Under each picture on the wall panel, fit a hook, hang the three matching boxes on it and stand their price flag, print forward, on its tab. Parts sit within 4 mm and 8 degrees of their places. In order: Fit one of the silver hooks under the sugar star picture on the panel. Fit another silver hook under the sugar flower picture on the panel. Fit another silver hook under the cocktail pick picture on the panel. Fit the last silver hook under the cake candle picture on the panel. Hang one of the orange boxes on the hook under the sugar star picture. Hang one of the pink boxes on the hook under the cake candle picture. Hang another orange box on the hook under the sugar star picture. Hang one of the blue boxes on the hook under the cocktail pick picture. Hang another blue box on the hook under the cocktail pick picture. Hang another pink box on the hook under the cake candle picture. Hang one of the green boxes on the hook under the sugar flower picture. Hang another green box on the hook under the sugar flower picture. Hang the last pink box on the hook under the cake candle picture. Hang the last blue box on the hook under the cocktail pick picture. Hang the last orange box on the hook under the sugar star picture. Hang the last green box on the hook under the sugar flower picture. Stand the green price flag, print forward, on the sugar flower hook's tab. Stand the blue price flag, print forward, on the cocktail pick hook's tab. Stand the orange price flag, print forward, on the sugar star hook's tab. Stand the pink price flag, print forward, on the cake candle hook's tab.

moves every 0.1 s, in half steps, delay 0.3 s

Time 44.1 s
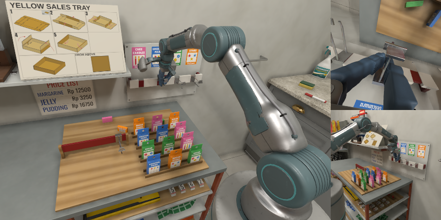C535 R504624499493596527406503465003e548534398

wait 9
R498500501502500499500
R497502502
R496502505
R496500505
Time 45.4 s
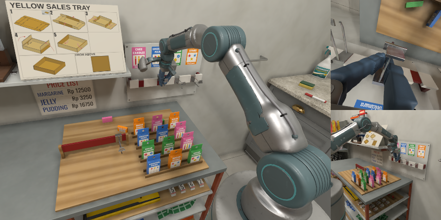C535 R504624498493596527406503465003e548534398

R499504503
R502510499
R502516499
R500518500
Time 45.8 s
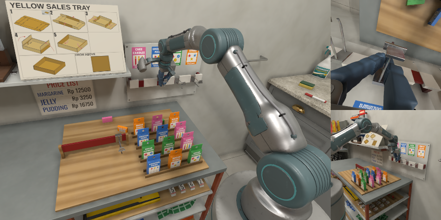C535 R503625500493596527406503465003e548536399

R499512498
hold
hold
hold
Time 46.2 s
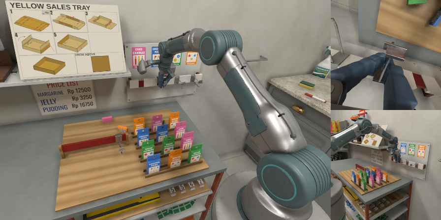C535 R504629500493596527407503465003e547537400

R502508499
R502518499503500501518
R501516497
hold
hold
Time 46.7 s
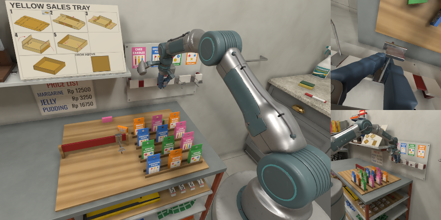C535 R503630500493596527407503465003e547538400

hold
hold
R501492497
R498472489
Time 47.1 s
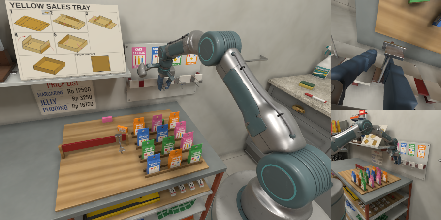C535 R503633500493596528407503465024e547538400

R496448479500498500500
R497428466499490498500
R497420459497480499510
R493436454493460497500
R492460448491438494500
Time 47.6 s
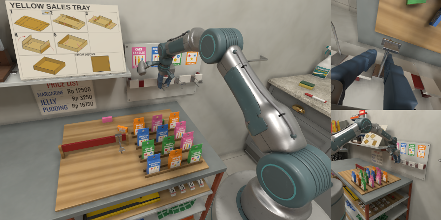C535 R503629499493596528407503465024e547534398

R488474446490428492500
R487478441490428492500
R483486432492428491500
R480494427493428490500
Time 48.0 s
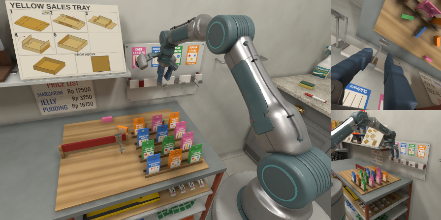C535 R501614489488597522421504439034e550525392

R474502419495428489500
R471512414495428489500
R470518412498428489500
R468522413499428488500
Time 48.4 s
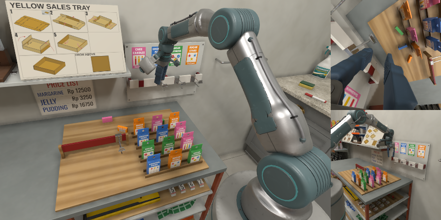C535 R497611475486599509465503406034e550520388

R466524414502428489500
R466530417502428489500
R464536421502428489500
R462542425505428489500
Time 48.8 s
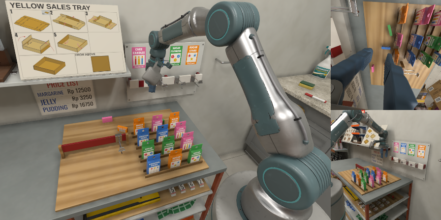C535 R490615457491600501519503402034e545516381

R462546425506428491500
R460550426507428493500
R459552429508430494500
R458554430509430496500
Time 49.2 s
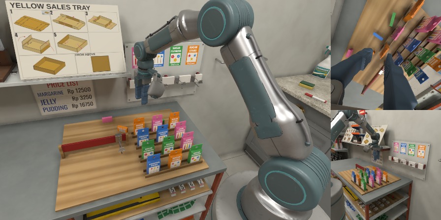C535 R483622442498600501563502422034e538515374

R457552428511428498500
R458552427511428498500
R462548432510434501500
R464544440508440502500
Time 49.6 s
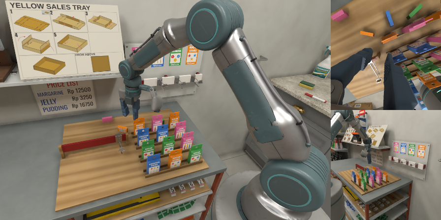C535 R474634426502600507594501466034e531516368

R473532456507456503500
R484518472504472502500
R496506486
R502498496500498500500
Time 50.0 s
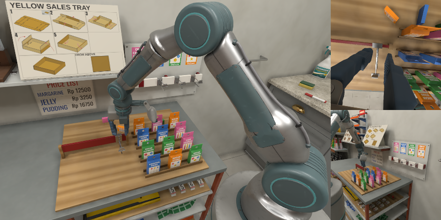C535 R463647410497599515597500523034e524517361

R503496501500500500500
hold
R502498499
hold
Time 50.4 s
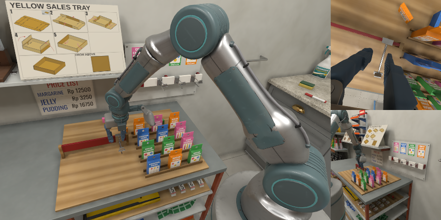C535 R461650406494598516594500535034e522518359

hold
hold
R504496499
R506496501
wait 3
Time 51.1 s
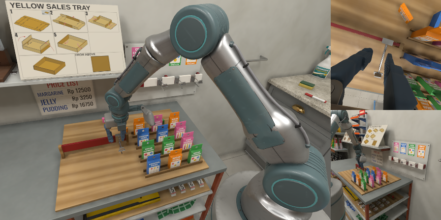C535 R461649406494598516594500535034e522518359

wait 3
R501520502
R498544504
R497558507
R497556507
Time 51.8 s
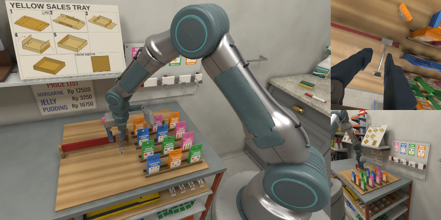C535 R461650406494598516594500535034e522518360

R497544502
R497530499
R499516498
R499506498
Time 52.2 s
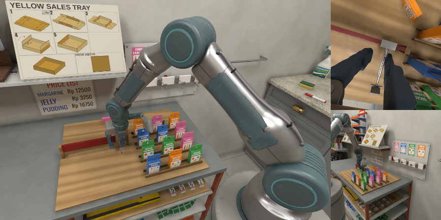C535 R460662408494599516594500535034e517525363

R502500499
hold
R502498499501500502466
R502498499
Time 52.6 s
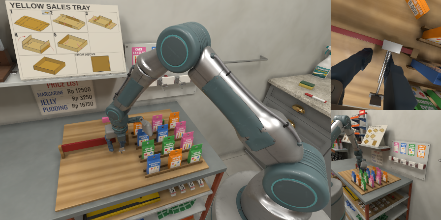C535 R459666408494598516594500535034e515529364

hold
hold
hold
hold
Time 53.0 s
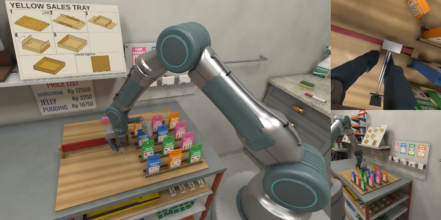C535 R459666408494598517594500535006e515529364

R502492499
R502468499
R506442501
R512424511
R521422524
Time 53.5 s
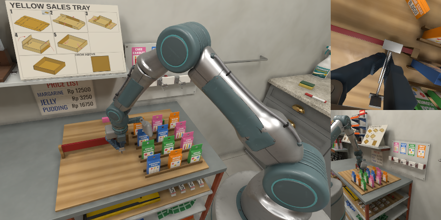C535 R459666408494598517594500535003e515528364

R534430547498502501500
R550442563
R557454575498500501500
R558462576
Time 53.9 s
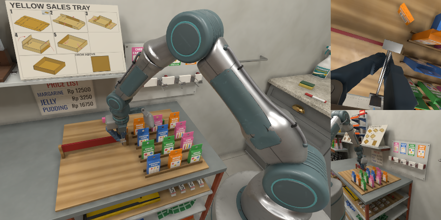C535 R460654409493598517594500535003e522520362

R557466578500500500500
R556464580500500500500
R553462583
R545464585500500500500
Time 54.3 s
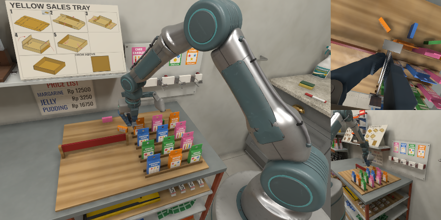C535 R471643423492599515594502535003e531515368

R531466590
R520466595500500500500
R506466595
R494468595
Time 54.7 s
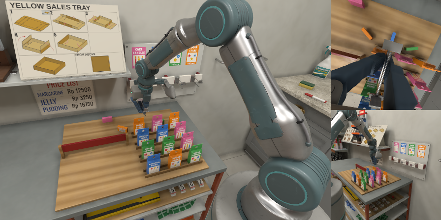C535 R482636441492599514594502535003e539515375

R484470595
R479472594
R476476586501500502500
R478480575
